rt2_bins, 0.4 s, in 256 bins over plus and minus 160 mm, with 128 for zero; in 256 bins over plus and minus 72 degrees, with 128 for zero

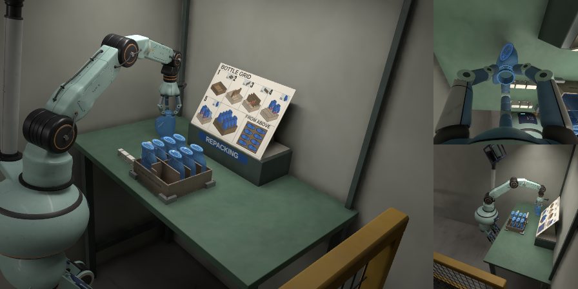R 588 218 136, 0 0 -100, -43 -90 0, 27, tips 0 -22 147, 19 11 147, -18 10 147. Base. Camera -447 -1148 805, 64 64 -43, 74 -67 10

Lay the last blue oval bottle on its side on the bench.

0 127 126 149 127 129 132 234 128 129 128 127 127 128 130 127 128 128 128 128
